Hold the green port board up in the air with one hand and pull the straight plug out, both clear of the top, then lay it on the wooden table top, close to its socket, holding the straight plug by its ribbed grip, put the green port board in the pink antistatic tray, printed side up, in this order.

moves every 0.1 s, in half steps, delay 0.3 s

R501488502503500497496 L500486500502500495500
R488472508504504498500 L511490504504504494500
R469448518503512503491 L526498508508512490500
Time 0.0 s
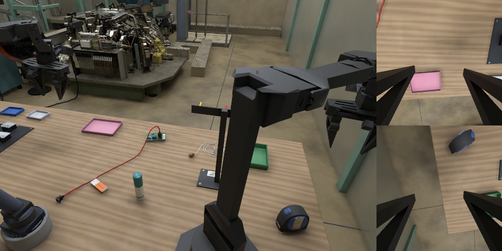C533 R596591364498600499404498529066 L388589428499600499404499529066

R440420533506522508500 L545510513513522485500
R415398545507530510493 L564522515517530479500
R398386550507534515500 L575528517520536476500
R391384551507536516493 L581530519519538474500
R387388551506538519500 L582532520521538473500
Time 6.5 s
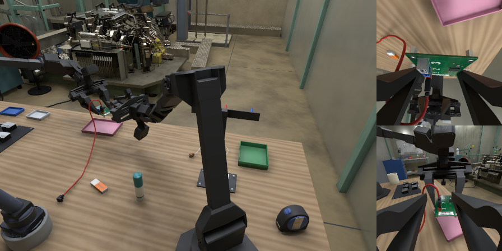C533 R430599437417510555555498584033 L421612448565562456555502583049

hold
hold
hold
hold
hold
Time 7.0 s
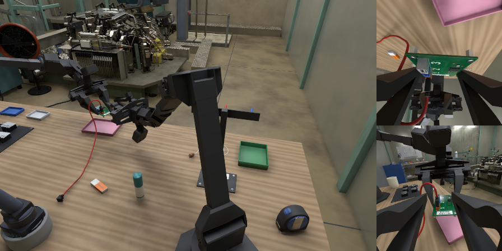C533 R430601438417508556556500583033 L421612447565562455555502583049

L502458499
hold
hold
hold
hold
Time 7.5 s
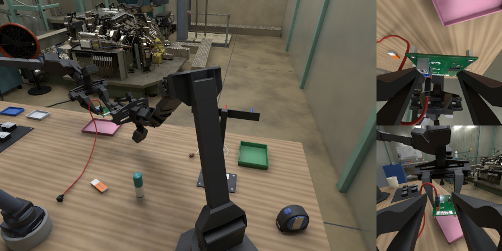C533 R430601438417508556556501583033 L420612447565562455555502583049

hold
hold
R496488500503500503494
R486496504506500504500
R477506508508502503488
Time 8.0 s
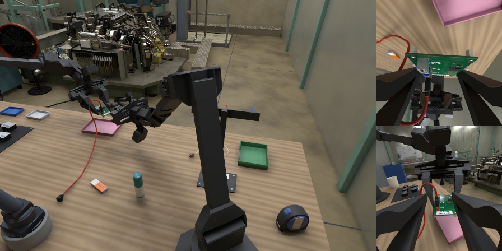C533 R430601438417508556556501583033 L420612447565562455556502583049

R464520516511504504500
R453524521511504504500
R449522527509504505500
R450512529
R458498530
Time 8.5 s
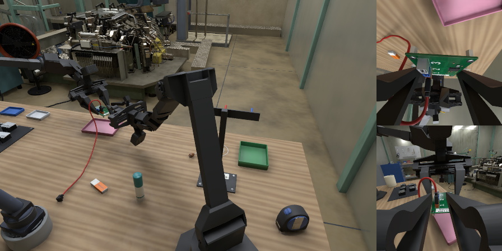C533 R427605439418507557557498582019 L420612447565562455556502583049

R468490525503502503500
hold
R486482513
hold
R494480507
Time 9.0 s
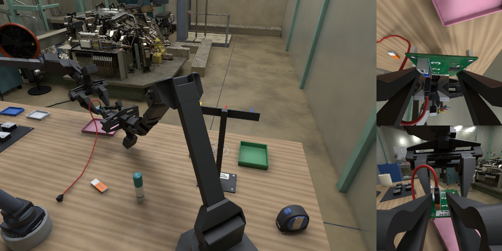C533 R419610443419505558558497581019 L420612447565562455556502583049

R496480506503500503481
hold
hold
hold
R500478509 L502460499
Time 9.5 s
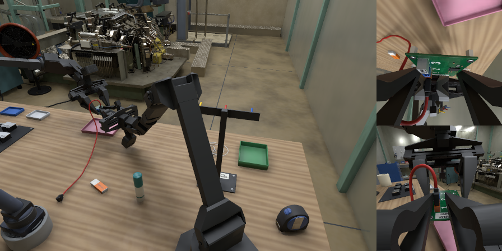C533 R418611444419506558558497581011 L420612447565562455555502583049

R499464512507502506500 L499470498506502495500
R497450512509500509500 L497480499506504499500
R497438512512500512500 L495490498
R496428515513500514500 L493498499507504501500
R497416517515502515500 L491506500508504503500
R495408518516502517500 L489516500509506505500
R495398518517502519500 L488526499508506507500
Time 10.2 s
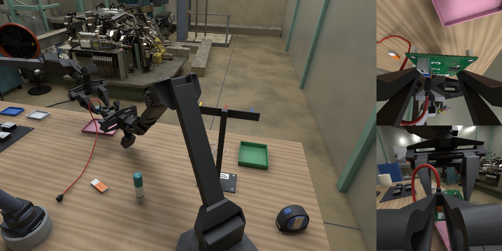C533 R417610444419506558558497582006 L420612448564562455556502583049

R495392518520500520500 L487532499
R499404513
R501424508 L499502498
R500434504511500510500 L502494499502500499500
R500438504
